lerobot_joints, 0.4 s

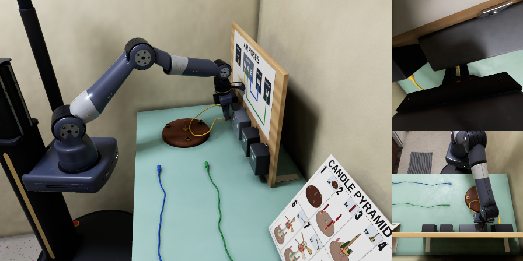R joints -26 59 46 -2 68 13, 633 279 79, 11 3 -99, 23 -97 0, 12. Torso joints 448. Base. Camera 635 -925 776, -10 84 -54, 100 9 -4
{"j1.pos": -26.4, "j2.pos": 58.7, "j3.pos": 46.5, "j4.pos": -1.5, "j5.pos": 68.4, "j6.pos": 13.4, "grip.pos": 11, "t1.pos": 448.4, "forward.pos": 0.0, "left.pos": 0.0, "turn_left.pos": 0.0}

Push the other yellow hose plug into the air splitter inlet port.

{"j1.pos": -26.2, "j2.pos": 60.2, "j3.pos": 43.7, "j4.pos": -1.7, "j5.pos": 68.7, "j6.pos": 13.1, "grip.pos": 0, "t1.pos": 448.3, "forward.pos": 0.1, "left.pos": 0.0, "turn_left.pos": 0.0}
